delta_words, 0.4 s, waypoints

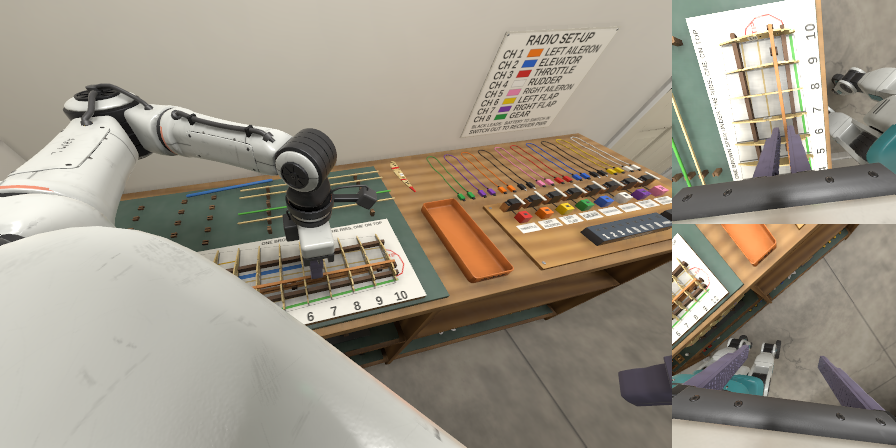R 313 232 -18, 0 100 0, 83 0 -56, 128. L -42 415 242, -2 100 0, 22 0 -97, 14. Base. Head 34 49. Camera 500, 0 75 66, 100 0 0

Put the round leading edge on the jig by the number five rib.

R right 0 L right 21 up 1 away 149 tipaway 0 open 12 B500500500
